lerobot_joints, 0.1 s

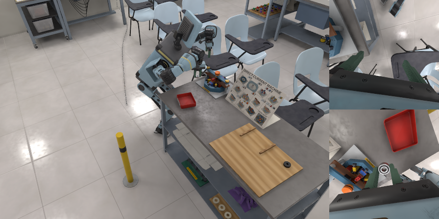R joints 160 49 -91 111 -60 105 125, 431 -223 208, 0 -1 -100, -85 -52 0, 31. L joints 140 53 -67 128 118 -110 -69, 371 225 164, 1 -1 -100, -50 87 -1, 110. Torso joints 253. Base. Camera 983 -1849 1395, -35 65 -67, 90 44 -4
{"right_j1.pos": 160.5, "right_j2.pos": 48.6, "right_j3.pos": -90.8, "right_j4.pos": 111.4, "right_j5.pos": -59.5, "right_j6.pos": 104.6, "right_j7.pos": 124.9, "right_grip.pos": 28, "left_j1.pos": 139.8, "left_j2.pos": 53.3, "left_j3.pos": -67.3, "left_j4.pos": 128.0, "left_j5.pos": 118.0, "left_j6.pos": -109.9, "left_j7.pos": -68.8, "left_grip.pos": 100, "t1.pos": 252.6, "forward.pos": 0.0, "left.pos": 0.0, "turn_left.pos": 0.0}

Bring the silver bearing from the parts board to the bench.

{"right_j1.pos": 160.8, "right_j2.pos": 48.4, "right_j3.pos": -90.6, "right_j4.pos": 111.8, "right_j5.pos": -59.1, "right_j6.pos": 104.6, "right_j7.pos": 125.5, "right_grip.pos": 19, "left_j1.pos": 140.0, "left_j2.pos": 53.8, "left_j3.pos": -67.0, "left_j4.pos": 128.6, "left_j5.pos": 118.4, "left_j6.pos": -109.9, "left_j7.pos": -68.7, "left_grip.pos": 100, "t1.pos": 252.6, "forward.pos": 9.1, "left.pos": -6.4, "turn_left.pos": -1.8}
